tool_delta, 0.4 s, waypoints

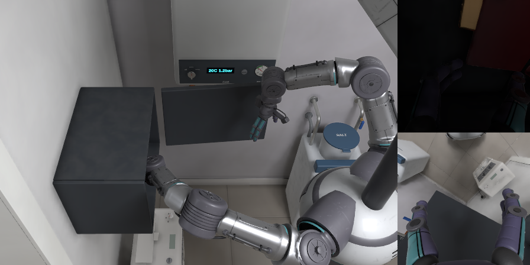R 194 812 747, 0 100 0, -72 0 -69, 83, tips 0 -50 96, 8 49 97, -8 49 97. L -274 835 597, -97 23 7, 24 96 13, 57, tips 0 61 89, 8 -7 97, -8 -7 97. Camera 971, 0 74 67, 100 -1 0

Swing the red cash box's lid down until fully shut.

R500500500 L501508527491496502499t500500500i500500500m500500500
